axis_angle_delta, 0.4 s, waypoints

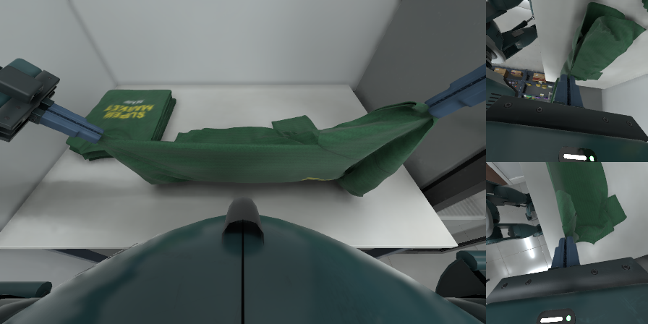R 314 -267 1134, 19 38 -91, 98 -8 17, 2. L 342 266 1056, 5 -64 -76, 100 1 6, 3. Base. Head 0 52. Camera 104 0 1279, 62 0 -79, 0 -100 0

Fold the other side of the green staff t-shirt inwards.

right position: -0.4 0.0 -0.4; rotation: 0.30 0.90 0.30 1.7; gripper: 0.0
left position: -0.4 0.0 -0.4; rotation: 0.62 0.74 -0.26 0.5; gripper: 0.0
base: 0.0 0.0 0.0
head: 0.0 -0.1
